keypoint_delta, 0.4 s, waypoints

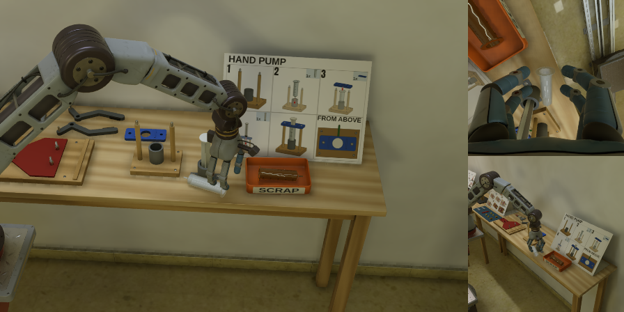R 20 1146 1165, 1 100 0, -44 1 -90, 49, tips 18 -33 147, 18 33 147, -18 33 147, -18 -33 146. Base. Camera 1228, 3 68 73, 100 -4 0

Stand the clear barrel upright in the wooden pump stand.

R499520501495499487507499512t500507498i500491498m500491498r500509498 B500500500
